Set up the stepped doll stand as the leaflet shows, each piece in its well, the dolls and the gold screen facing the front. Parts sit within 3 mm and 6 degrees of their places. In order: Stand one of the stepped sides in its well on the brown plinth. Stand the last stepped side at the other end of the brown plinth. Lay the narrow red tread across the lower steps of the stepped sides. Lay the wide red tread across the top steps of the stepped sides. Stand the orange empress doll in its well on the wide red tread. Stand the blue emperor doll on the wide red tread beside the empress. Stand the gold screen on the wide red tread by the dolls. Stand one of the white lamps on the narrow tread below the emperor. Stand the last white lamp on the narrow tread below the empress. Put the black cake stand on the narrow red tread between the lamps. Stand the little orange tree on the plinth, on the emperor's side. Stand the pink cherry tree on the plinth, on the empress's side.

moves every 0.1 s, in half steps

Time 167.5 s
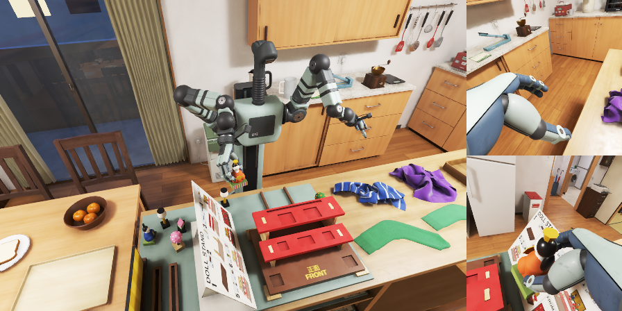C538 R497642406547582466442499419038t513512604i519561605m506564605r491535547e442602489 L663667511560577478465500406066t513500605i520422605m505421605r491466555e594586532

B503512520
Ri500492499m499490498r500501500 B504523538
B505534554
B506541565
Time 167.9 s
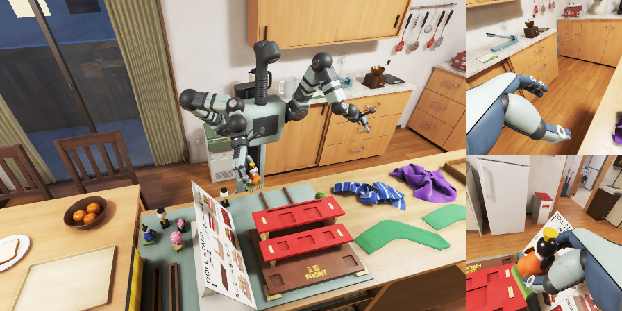C538 R511643403550581470448501415038t513512604i520561605m505564605r491536547e457602482 L669666520562576483472501404066t513500605i520422605m505421605r491466555e605586539

B506543569
B505541566
B504536558
B504527545
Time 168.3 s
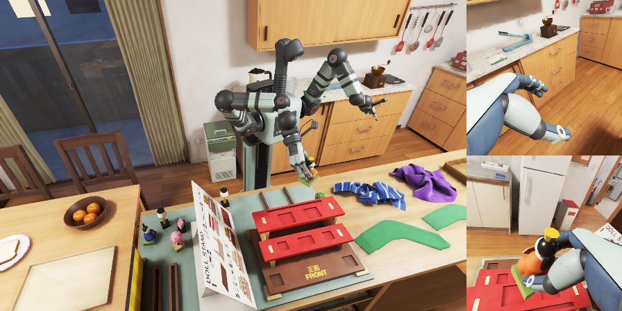C538 R566643409554582481467500405037t513512604i521560605m505564605r491536547e489602473 L695667557564577496494501400066t513500605i520422605m505421605r491466555e623586558

B503516528
hold
hold
hold
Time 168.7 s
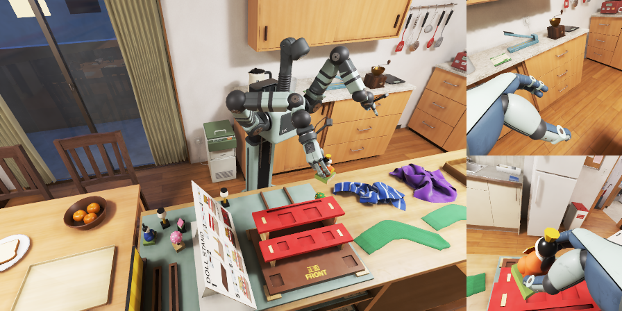C538 R577643411555582484472500404037t513512604i521560605m505564605r491536547e497602472 L699667565564577500498501400066t513500605i520422605m505421605r491466555e627586562

hold
hold
hold
hold
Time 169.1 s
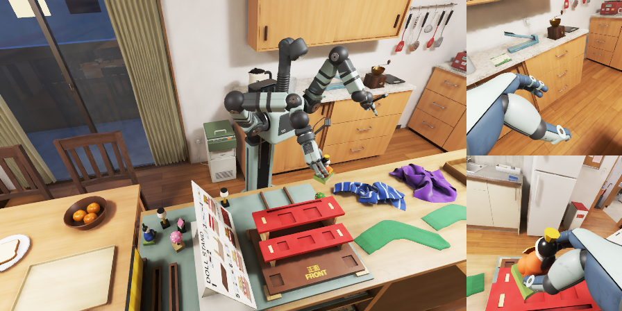C538 R576643411555582484472500404037t513512604i521560605m505564605r491536547e497602472 L698667565564577500498501400066t513500605i520422605m505421605r491466555e627586562

hold
hold
R494512497500504500500
R492526493500510500500
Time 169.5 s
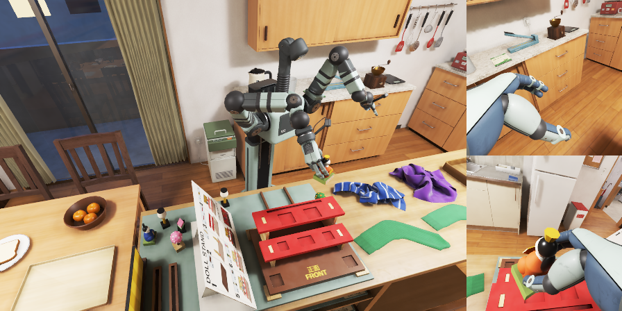C538 R576644410555582483471500404037t513512604i521560605m505564605r491536547e497602472 L698667565564577500498501400066t513500605i520422605m505421605r491466555e627586562

R489546488499520503500
R486560483499526503500
R485570481499530503500
R486572483501532502500
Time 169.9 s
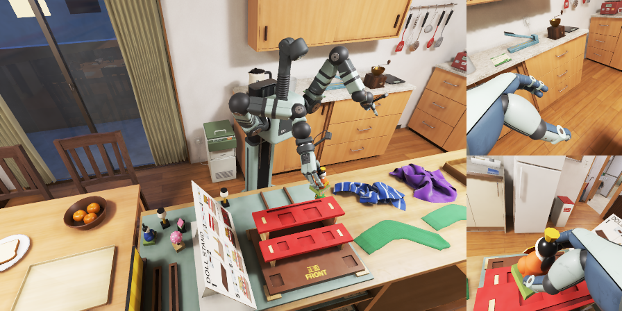C538 R573656406550582474455499411037t513512604i521560605m505564605r491536547e503603469 L698667565564577500498501400066t513500605i520422605m505421605r491466555e627586562

R487574485501534502500
R489574485501534502500e573504486
R490572487500532504500e578502492
R493566492499528503500e576504496
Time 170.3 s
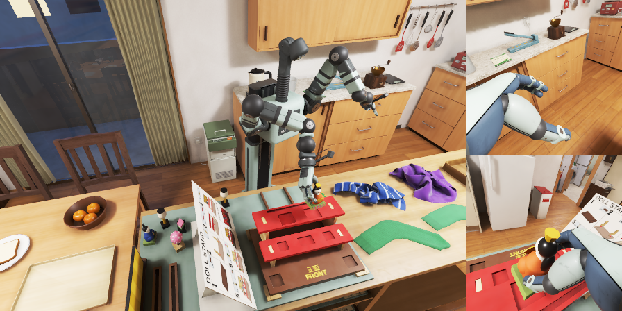C538 R570671403541584464435499424037t513512604i521560605m505564605r491536547e516604466 L698667565564577500498501400066t513500605i520422605m505421605r491466555e627586562

R495552496501522502500e557510495
R496536498500514500500
R496518500500506500500
R497504502500502500500
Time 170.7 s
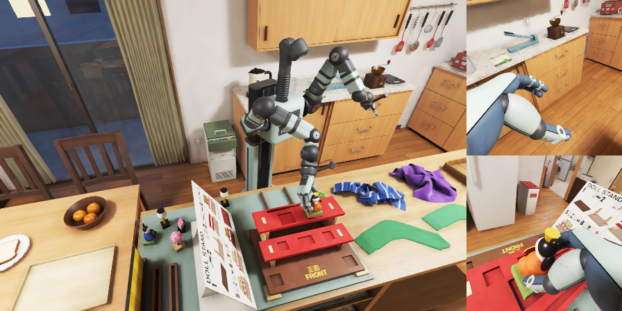C538 R570680401536584459427498431037t513512604i521560605m505564605r491536547e525606465 L699667565564577500498501400066t513500605i520422605m505421605r491466555e627586562

hold
hold
R503504505501498502500
R505510509502496503500
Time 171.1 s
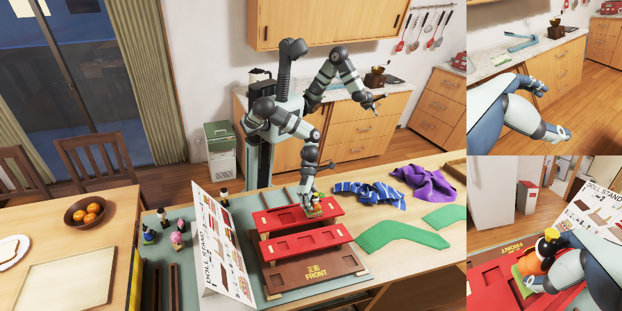C538 R570680402536584460427498431037t513512604i521560605m505564605r491536547e525606465 L698667565564577500498501400066t513500605i520422605m505421605r491466555e627586562

R506512510503496505500
R506510510500496504500
R504506507
hold
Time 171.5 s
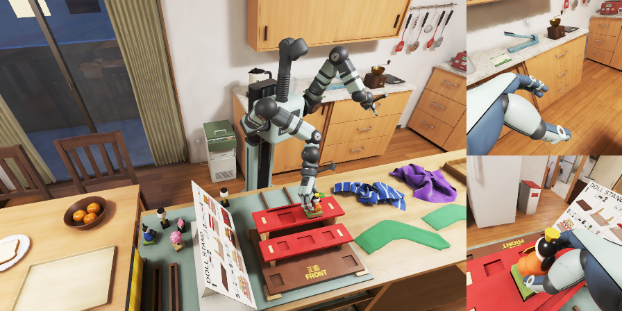C538 R571683403534586461429497429037t513512604i521560605m505564605r491536547e527607464 L698667565564577500498501400066t513500605i520422605m505421605r491466555e627586562

hold
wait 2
R498500501
R498504501502500499500
R498506501
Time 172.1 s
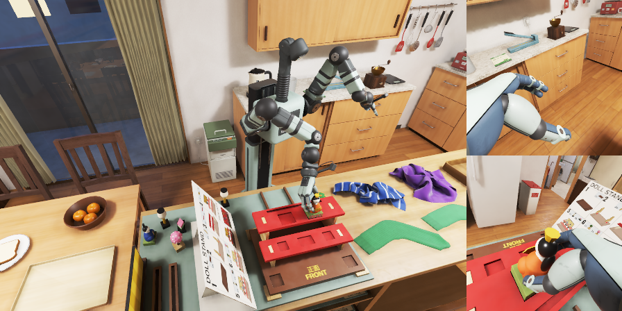C538 R571683403535586462429497429037t513512604i521560605m505564605r491536547e527607464 L698667565564577500498501400066t513500605i520422605m505421605r491466555e627586562

R497506502
hold
hold
hold
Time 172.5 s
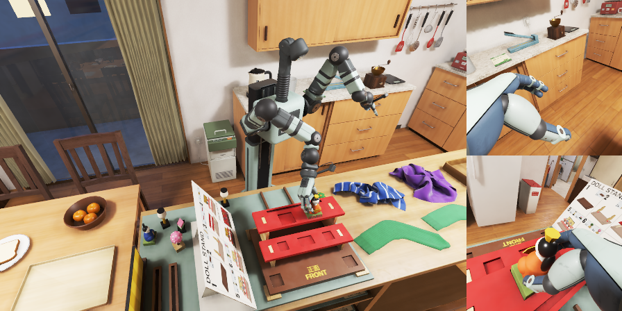C538 R571684403535586462429497429037t513512604i521560605m505564606r491536547e527607464 L698667565564577500498501400066t513500605i520422605m505421605r491466555e627586562

R498502501
R498504501
R498506501t500518497i498492498m501490497
R499504503t500514498i498494498m501493498
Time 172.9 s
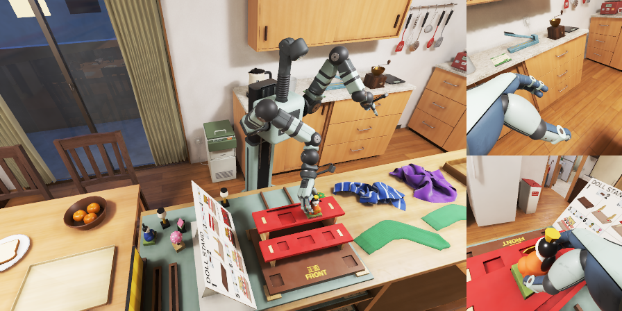C538 R571686403535586462429497430037t513512604i520560605m505564605r491536547e527608463 L698667565564577500498501400066t513500605i520422605m505421605r491466555e627586562

R499502503t500505500i500498500m500497500
Rt501500500i501500500m499500500
Rt500499500i501500500m499501500
Ri500501500
Rt500499500m500501500
Rt500497500i499503500m500503500
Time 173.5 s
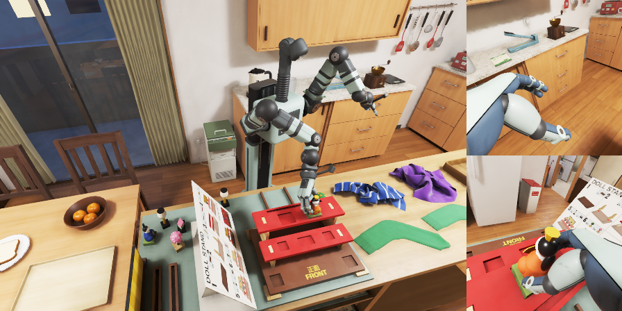C538 R571686403535586462429497429042t513510604i521562605m505566606r491536547e527608463 L698667565564577500498501400066t513500605i520422605m505421605r491466555e627586562

Rt500495500i499508500m500506500r500499502
Rt500497500i499508500m500504500r500499504
Rt499500500i500505500r500499504
Rt499502500m501500500r500499505
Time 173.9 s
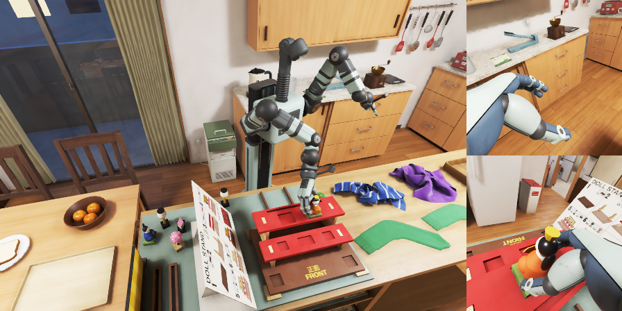C538 R571686403535586462429497429051t513507604i520570605m505571606r491535551e527608463 L698667565564577500498501400066t513500605i520422605m505421605r491466555e627586562

Rr500499504
Rt500501500r500499503
hold
Rr500500501
R498496501t500499500i500502500m500501500
R494484506t500496500i500504500m500504500
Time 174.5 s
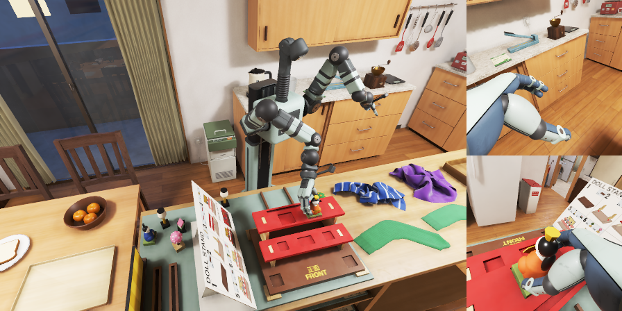C538 R571686403535586462429497429050t512508604i520570605m506571606r491534555e527608463 L698667565564577500498501400066t513500605i520422605m505421605r491466555e627586562

R490468510
R487454517
R482446517501498502500e483462535
R472438507502494503500t500496500i500504500m500504500e468462537
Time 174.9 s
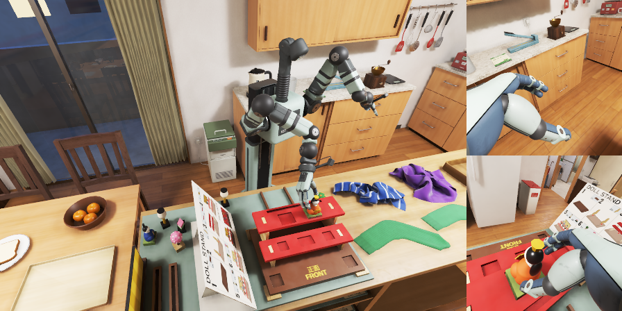C538 R569677406535586462430497429057t512505604i520574605m506574606r491534555e524602468 L698667565564577500498501400066t513500605i520422605m505421605r491466555e627586562

R462434494503488505500
R450436469506484506500
R440438447507478505500
R433446435506476506500
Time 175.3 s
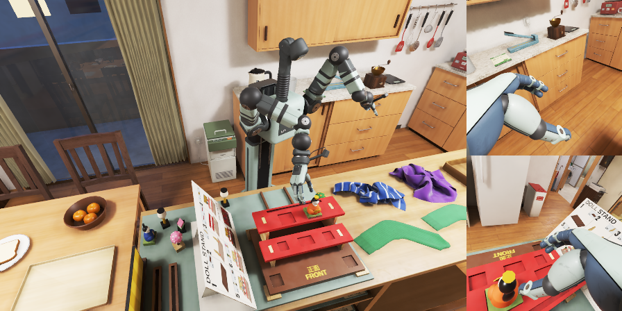C538 R560664400535588470438498421064t512501604i520577605m506578606r491534555e510599472 L698667565564577500498501400066t513500605i520422605m505421605r491466555e627586562

R433452430503474505500
R433462427501472502500
R433470423502472499500
R427476424499472498500
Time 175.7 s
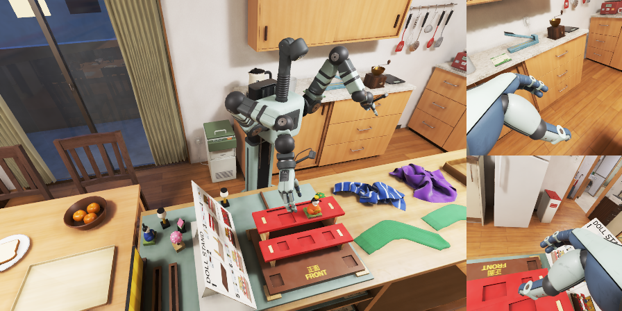C538 R546656385539589479455499411064t512501604i520577605m506578606r491534555e497603471 L698667565564577500498501400066t513500605i520422605m505421605r491466555e627586562

R421480430498472497500
R416480437499472494500
R415482443498474492500
R418484445497476490500
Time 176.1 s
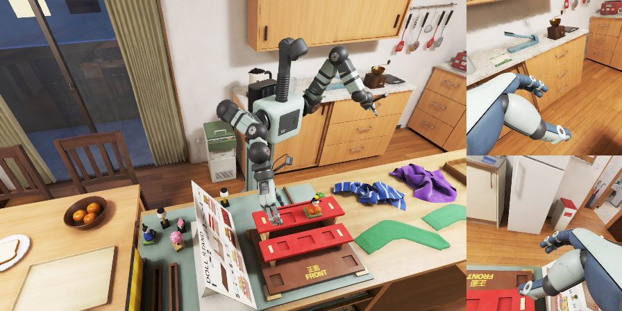C538 R529652371546588487473500404064t512501604i520577605m506578606r491534555e488610468 L698667565564577500498501400066t513500605i520422605m505421605r491466555e627586562

R428486451497480490500
R446488462498486492500
R466490476497492495500
R485494490499496498500
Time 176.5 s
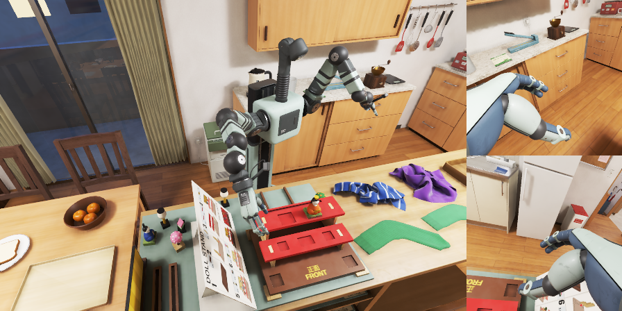C538 R517650362552585491484500401064t512501604i520577605m506578606r491534555e489616463 L698667565564577500498501400066t513500605i520422605m505421605r491466555e627586562

R496496500
hold
hold
hold
hold
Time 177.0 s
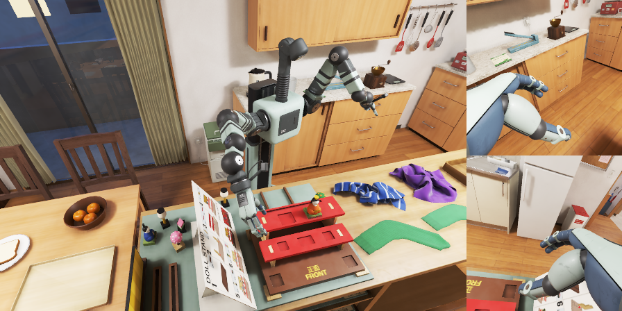C538 R516650362553585492485500401064t512501604i520577605m506578606r491534555e489617462 L698667565564577500498501400066t513500605i520422605m505421605r491466555e627586562

R502496503
hold
hold
R502498503
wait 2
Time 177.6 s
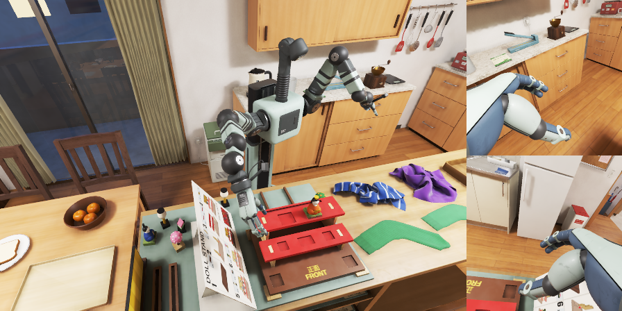C538 R516650362553585492485500401064t512501604i520577605m506578606r491534555e489616462 L698667565564577500498501400066t513500605i520422605m505421605r491466555e627586562

B499498500
B497491500
B493480499
B488469498
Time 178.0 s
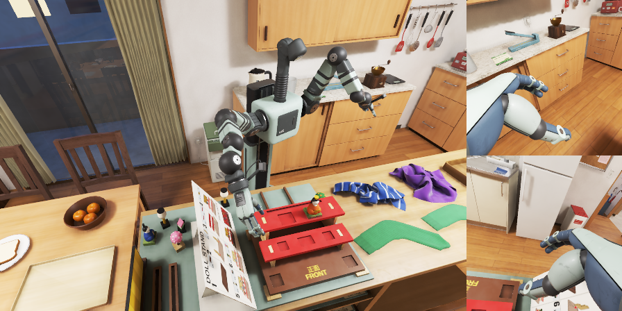C538 R514649361552585491485499401064t512501604i520577605m506578606r491534555e485616461 L696668564564577499498501400066t513500605i520422605m505421605r491466555e623586561

B485459498
B482451498
B480445497
B478440497
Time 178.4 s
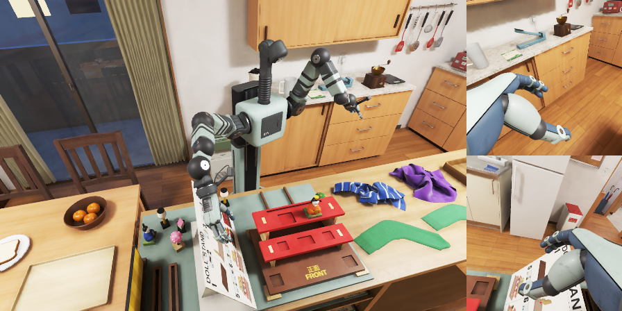C538 R487650356552585491484500401064t512501604i520577605m506578606r491534555e464616458 L671667558564577499497501400066t513500605i520422605m505421605r491466555e603586557

B477438497
B477438497
B477439497
B479442497
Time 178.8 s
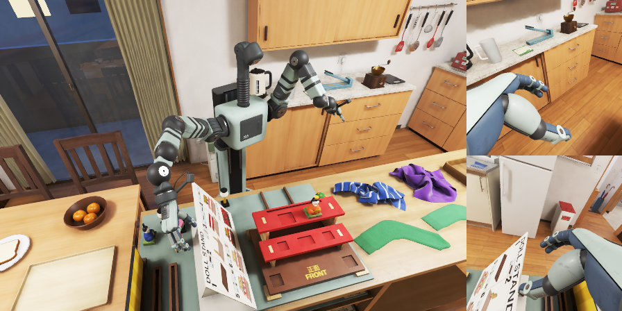C538 R458650351553585491483500401064t512501604i520577605m506578606r491534555e436616452 L643667551564577499497501400066t513500605i520422605m505421605r491466555e576586550

B481447498
B484454498
B486463498
B490473498
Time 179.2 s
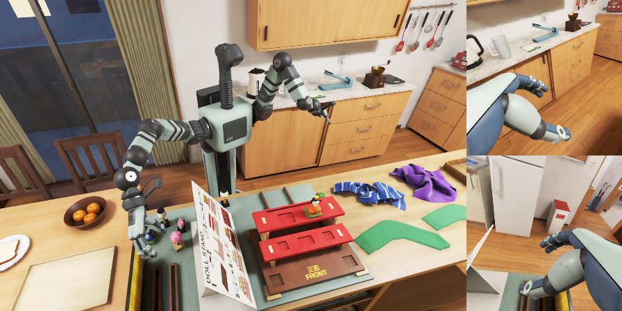C538 R438650347553585490482500402064t512501604i520577605m506578606r491534555e415616449 L624667546564577498496501400066t513500605i520422605m505421605r491466555e556587545

B494483499
hold
hold
hold
